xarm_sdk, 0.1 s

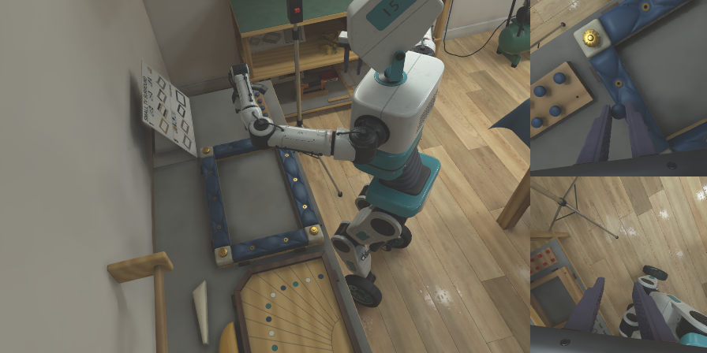R 332 -307 178, 0 1 -100, -98 -19 -1, 44. L 574 149 130, 1 0 -100, -41 91 -1, 22. Base. Camera -253 1059 1242, 42 -49 -76, -83 -55 -10
right.set_servo_cartesian([331.9, -306.8, 177.8, -179.7, 0.2, -79.1])
right.set_gripper_position(292)
left.set_servo_cartesian([573.7, 148.9, 129.8, -179.6, 0.8, -155.5])
left.set_gripper_position(146)
base.move(0.0, 0.0, 0.0)

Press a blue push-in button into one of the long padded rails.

right.set_servo_cartesian([331.8, -306.9, 177.7, -179.7, 0.1, -79.1])
left.set_servo_cartesian([552.3, 208.1, 132.2, -180.1, 0.2, -139.4])
left.set_gripper_position(0)
